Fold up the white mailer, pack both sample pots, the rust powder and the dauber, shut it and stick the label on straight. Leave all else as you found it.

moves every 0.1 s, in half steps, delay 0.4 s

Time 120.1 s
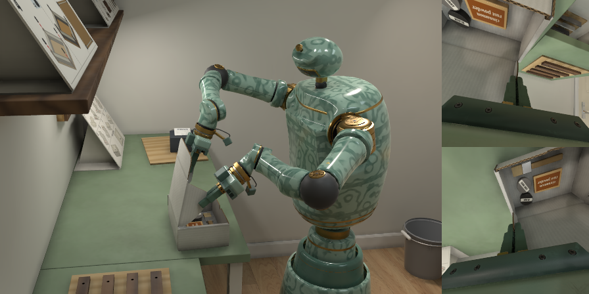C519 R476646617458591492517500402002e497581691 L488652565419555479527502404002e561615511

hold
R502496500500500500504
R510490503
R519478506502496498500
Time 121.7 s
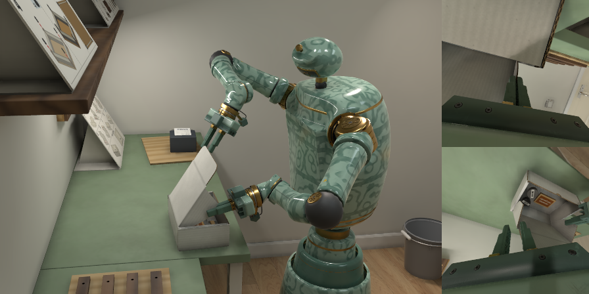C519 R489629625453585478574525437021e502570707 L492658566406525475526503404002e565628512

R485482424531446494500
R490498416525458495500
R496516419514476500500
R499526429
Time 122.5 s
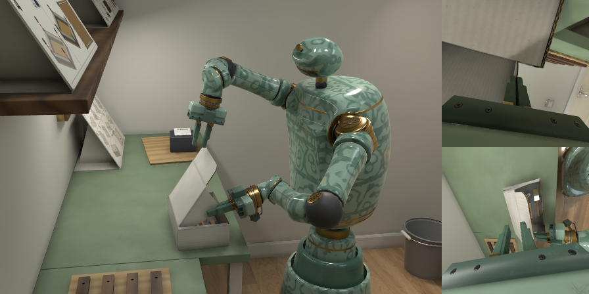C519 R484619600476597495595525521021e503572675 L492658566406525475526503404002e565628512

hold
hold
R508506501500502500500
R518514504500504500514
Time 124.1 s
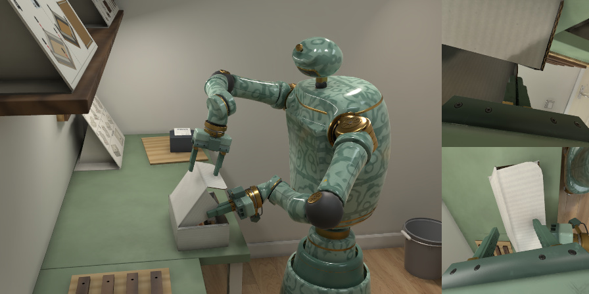C519 R487638592475597494595526520070e502583667 L492659565407526475526503404002e565628512

R512474503496500514500
R512470503498500514500 L502498502500502502514
R506478503 L502498502
R502492500500500504500
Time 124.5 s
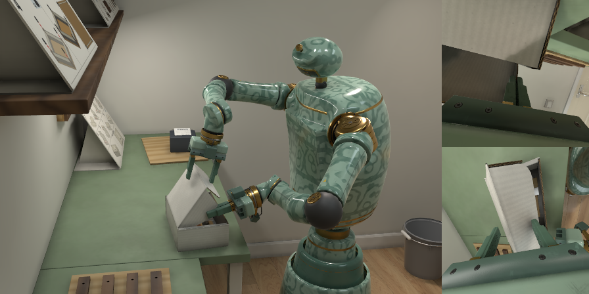C519 R485643592475597495594526520065e501586667 L492659565407526474527503404002e565628512

hold
L504502500
L520510504
L534516504
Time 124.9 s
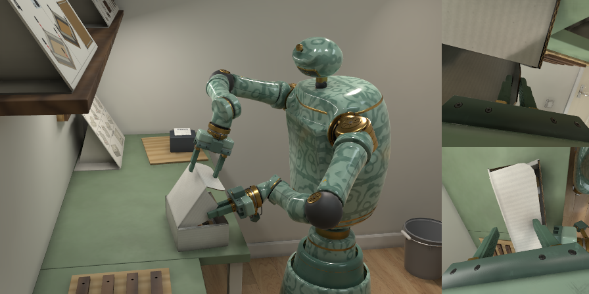C519 R487638592467594493592533520070e502582668 L492659565407525475527503404016e565628512

L530512486500500498500
R502502500 L517504462503500494508
R512512500497500506500 L497496441509504479500e544430457
R522524499497500512500 L483490429515506460512e550400454
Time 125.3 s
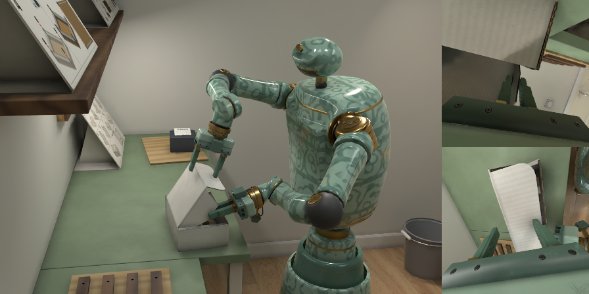C519 R487637592467594493592534520070e502582668 L494660566407525475526503404016e566629512

R528532500496502516500 L466482433519508444500
R532536498496500516500 L456480448524510436514
R529540498496500516500 L442484463526510435500
R522540499496500514500 L431492471527510433518
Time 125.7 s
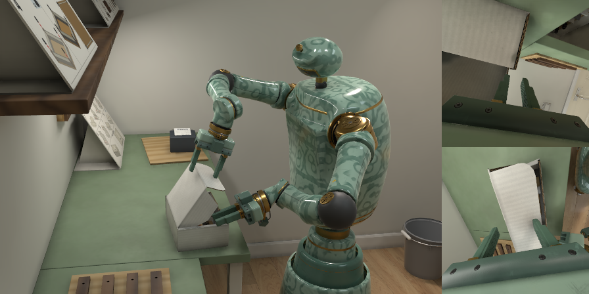C519 R488639592465593492591536520070e502582668 L497662559408533477525503403024e573623507

R514526500 L422502482526510437500
L418508492526510441515
L424516509523510446500
L432522530520508452500
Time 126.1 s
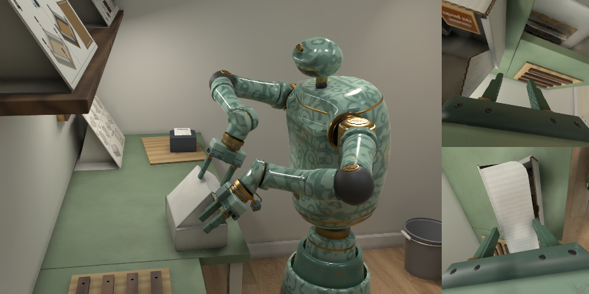C519 R494646592454588490586547518070e503583666 L488659546431572491522508403050e576604503

L445528554515506460505
L464534582510504471500
L480538594506502483500
L489536587503502490500
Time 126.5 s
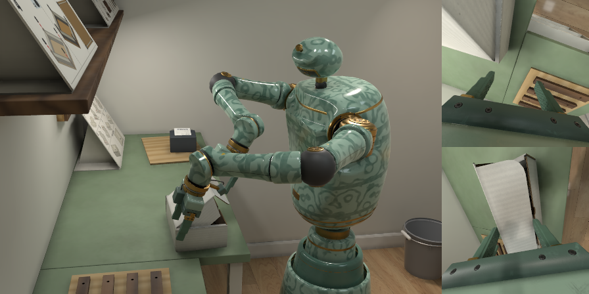C519 R496649592451587489585550518070e503583665 L470661544469595510520517403083e554599514

L493530574501502494500e470512549
L495524556500500498500e480506534
L497518538500500500503
hold
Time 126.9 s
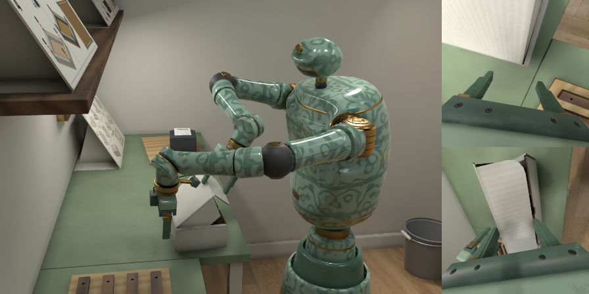C519 R496649592452587489585550518070e503583665 L461668561493598520520521404088e535603533

L501502504
hold
hold
hold
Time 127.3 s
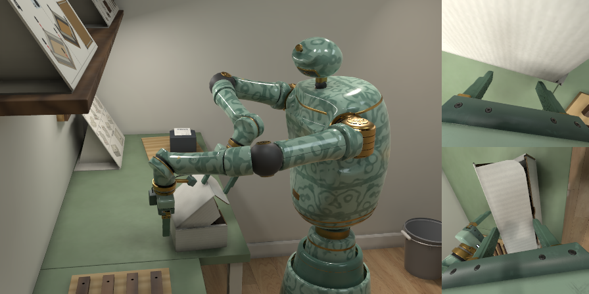C519 R496649592452587489585550518070e503584665 L460673573496598520520521404091e530606541

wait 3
L502498500
hold
hold
R487504494499500506488 L504498497500498500500
R477508487498500514476 L509498495
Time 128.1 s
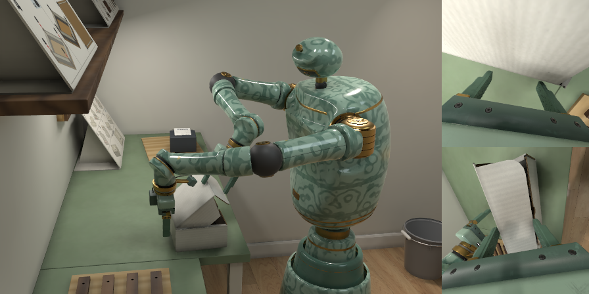C519 R496649592452587489585549518070e503584665 L460674574496598520520521404091e530606541

R483516490496500516500 L510500497
R493520495496500518496 L514500500
R494518499496498518500 L512500503
R492514499496498516500
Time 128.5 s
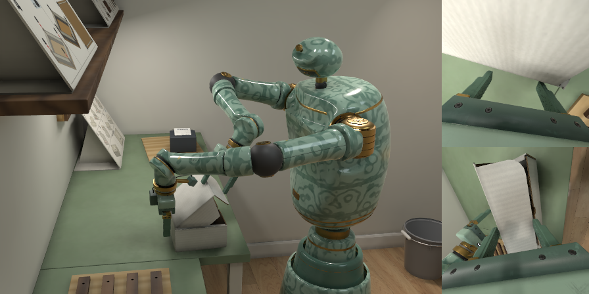C519 R494650591450586489584551518059e503584664 L460673574496598520521521404091e531606541

R496518500496500516500
R504528502496502518500
R508532503496500518500
R508530503496500518500
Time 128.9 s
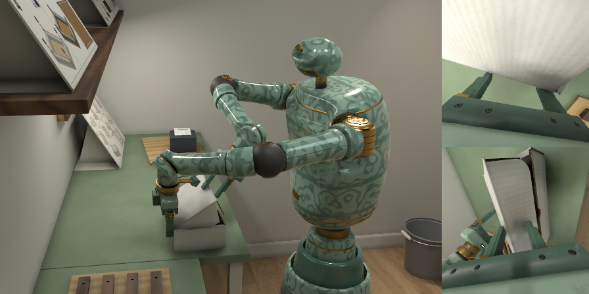C519 R492653590440579487577561517043e504586662 L462673573495598520521521404091e532605538

R506518503
hold
hold
R504512497501498492512
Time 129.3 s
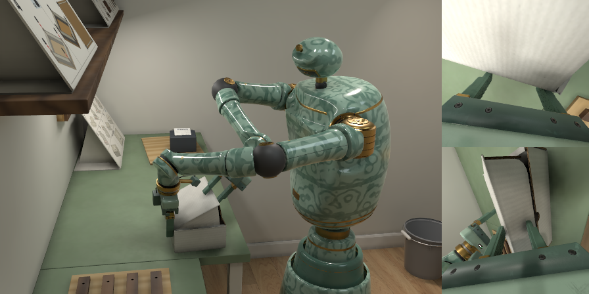C519 R493658590431571485569571515043e505588658 L462673573495598520521521404091e532605538

R509524495504496480520 L502496498500502500496
R514528498508496471500 L498480486500504500500
R518530504509498463500 L494460469500512502483
R518526504509500459500 L504444454497534506500
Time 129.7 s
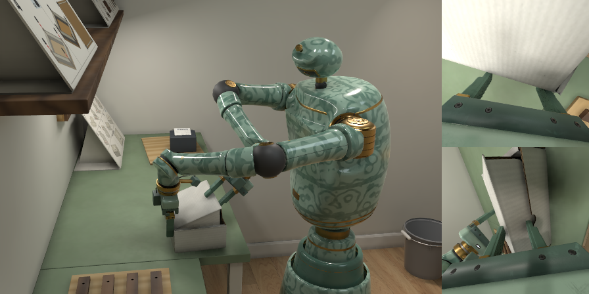C519 R493660590428567484566574515043e506589656 L462673573495598520521521405091e532605538

R514520504509500459500 L521440444495554509482
R510514501509500463500 L534446440494566513500
R506514501508500469500 L542458437496570516487
R504514500505500476500 L551474432500568516500
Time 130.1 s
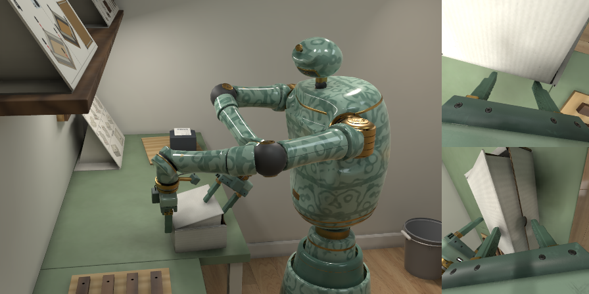C519 R496666590443581486579559519064e504593659 L462669570495598520517521404071e533603537

R502512500504500482500 L555488432504560517500e567506434
R500506500 L538496456505536511500
R500506500 L514500486501514504500
hold
